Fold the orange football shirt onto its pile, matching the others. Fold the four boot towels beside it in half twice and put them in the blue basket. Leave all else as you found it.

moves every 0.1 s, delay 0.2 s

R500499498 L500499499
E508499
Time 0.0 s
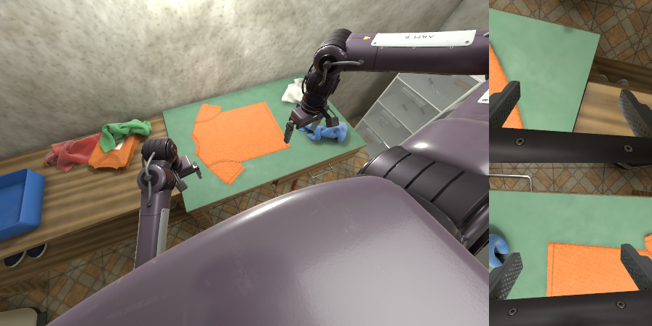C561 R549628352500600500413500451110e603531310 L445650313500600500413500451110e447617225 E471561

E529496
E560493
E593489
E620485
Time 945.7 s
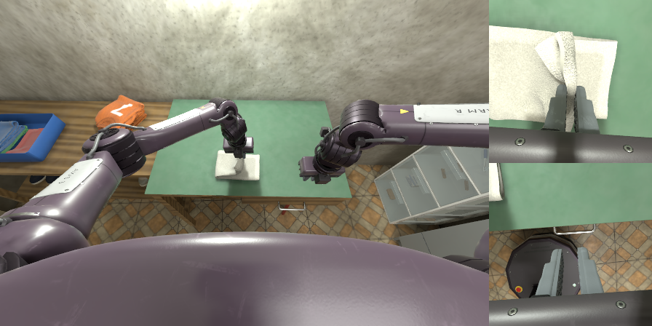C560 R553635314500599514600500499016e615534281 L498665353511598514599490494008e431579301 E500560

L509511498
L508512498e513508497
L507512499
L506511498
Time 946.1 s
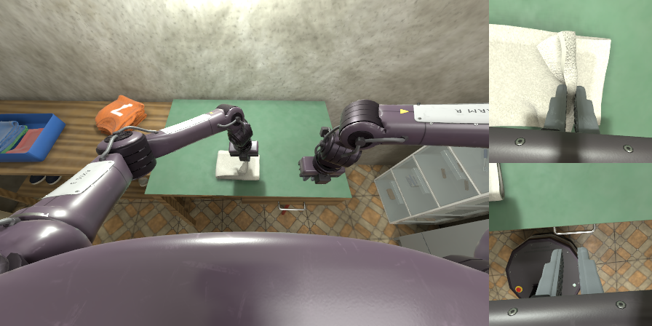C560 R553635314500599514600500499016e615534281 L503672352511598514599490494008e436581301 E500560

L506509499
L505509498
L504508498
L502505498
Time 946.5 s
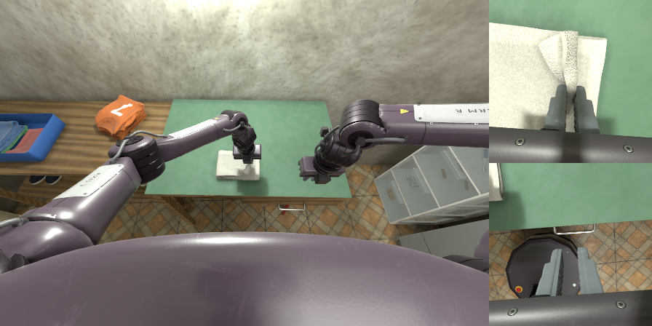C560 R553635314500599514600500499016e615534281 L505676352511598514599490494008e441583300 E500560

L500501499
L499499499
hold
hold
hold
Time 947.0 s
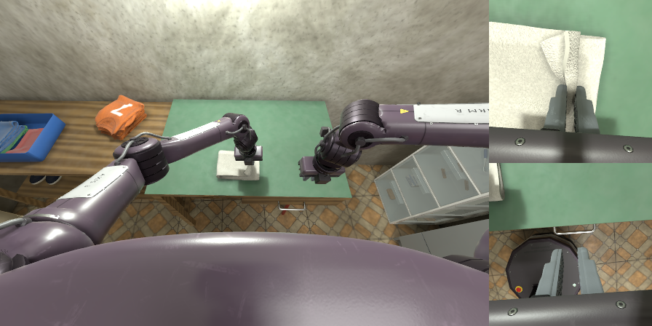C560 R552635314500599514600500500016e615534281 L506677352511598514599490494008e442584300 E500560

hold
L498499499
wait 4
L502499499500500500510
L506499499500500500520
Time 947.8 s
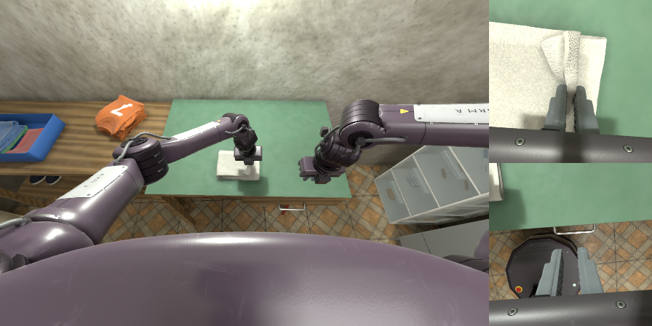C560 R553635314500599514600500499016e615534281 L506677352511598514599490494008e442584300 E500560

L507499498
L507499498500500500530
L506499499
L506499499500500499514
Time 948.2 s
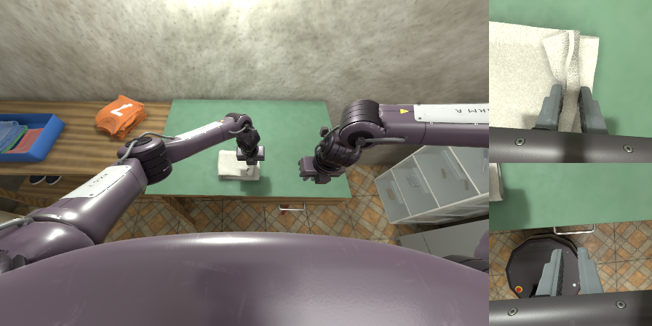C560 R553635314500599514600500499016e614534281 L509677352511598514599490494033e445584300 E500560

L507499499
L507499498500500500510
L507499498
L506499499
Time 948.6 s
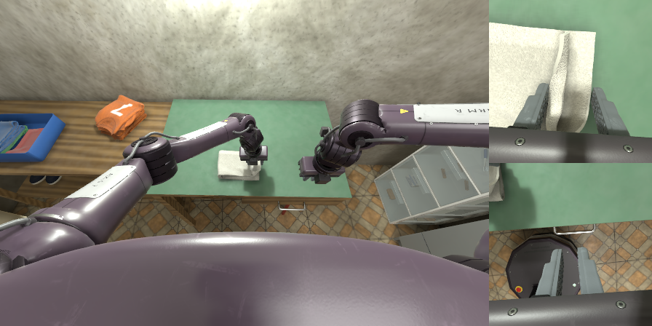C560 R552635314500599514600500499016e615534281 L512677352511598513599489494058e448583300 E500560

L505499499
L506500499
L505500499
L505500498
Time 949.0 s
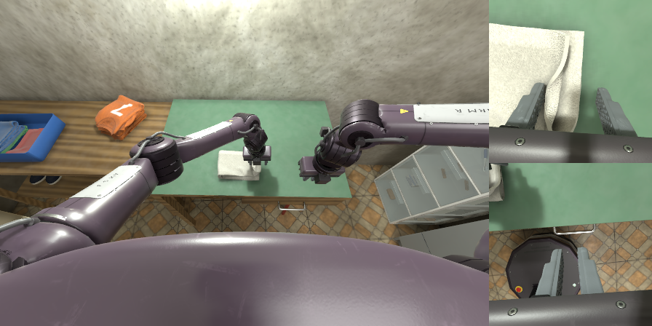C560 R552635314500599514600500499016e614534281 L516678352511598513599490494057e452583300 E500560

L505500498
L505500498
hold
L500499499
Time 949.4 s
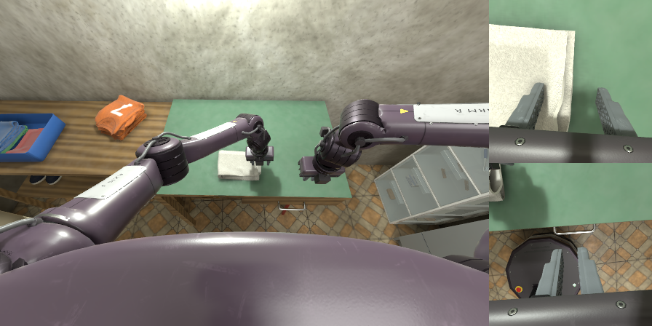C560 R552635314500599514600500499016e614534281 L518678352511598513599490494057e455583299 E500560

hold
hold
L498493499
L497488499
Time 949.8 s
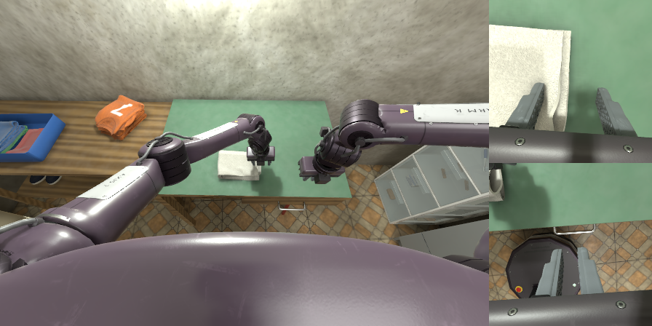C560 R552635314500599514600500499016e614534281 L518678352511598513599490494057e455583299 E500560

L496486499
L496486498
L495487499
L493489499
